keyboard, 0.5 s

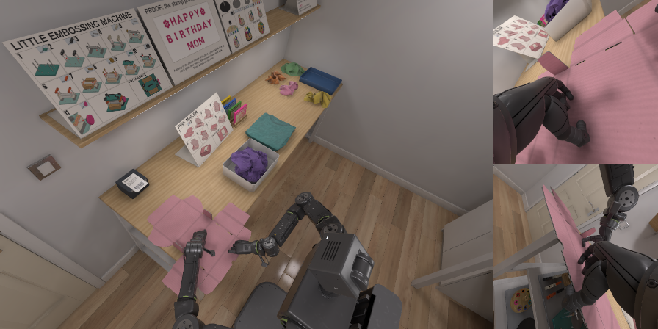R 81 1173 395, -36 90 25, -93 -34 -15, 29, tips 13 11 91, 13 67 92, 6 37 63, -8 34 56, -18 33 50. L -83 1168 430, 0 100 1, -7 1 -100, 28, tips 13 -11 90, 13 -67 91, 6 -37 63, -9 -34 55, -18 -33 50. Base. Camera 1169, 9 77 63, 99 -12 0

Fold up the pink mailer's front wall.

R> a17 r41 w12 i1 j1 x1 thumb 0 1 0 L> z4 thumb 0 1 -1 index 0 -1 0
